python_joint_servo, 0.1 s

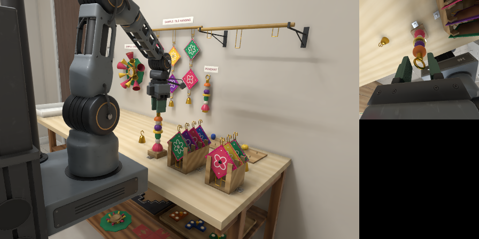R joints -16 2 123 0 54 -147, 392 98 209, 0 1 -100, -28 -96 -1, 38. Torso joints 448. Base. Camera -228 -604 410, 71 66 -25, 69 -72 5
arm.servo_j([-0.285, 0.042, 2.147, 0.005, 0.947, -2.571])
arm.gripper.move(0.038)
torso.move(0.448)
base.move(0.000, 0.000, 0.000)

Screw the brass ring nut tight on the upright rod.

arm.servo_j([-0.284, 0.045, 2.145, 0.006, 0.948, -2.878])
arm.gripper.move(0.000)
